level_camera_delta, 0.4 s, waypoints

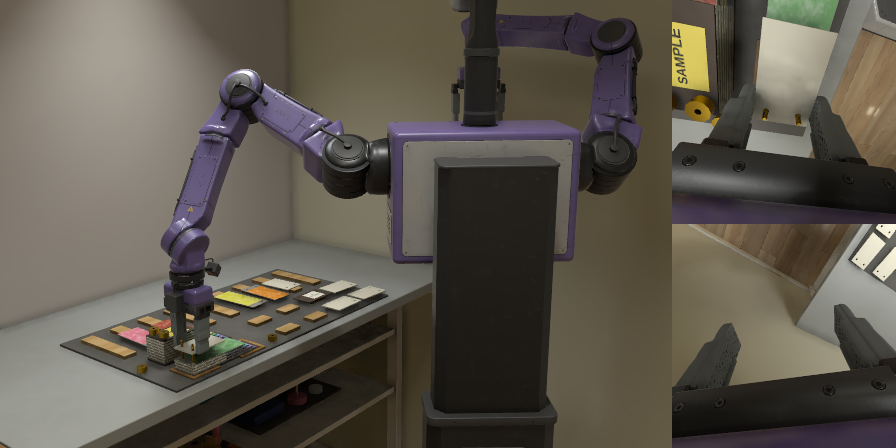R 337 216 1935, 0 100 0, -100 0 -1, 94. L -298 612 1512, 0 100 0, 79 0 -62, 55. Base. Camera 678, 0 24 97, 100 1 0

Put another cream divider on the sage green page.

R500500500 L500512500500500500493 B500500500
